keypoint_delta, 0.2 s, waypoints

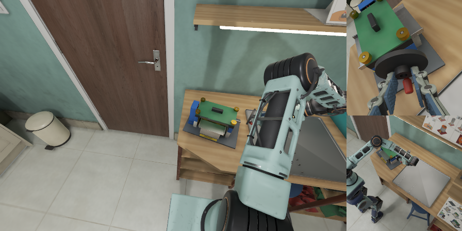R 427 580 465, -63 71 31, 59 18 79, 27. Base. Camera 737, 0 77 64, 100 0 0

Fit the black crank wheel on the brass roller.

R490505501506504499485491490
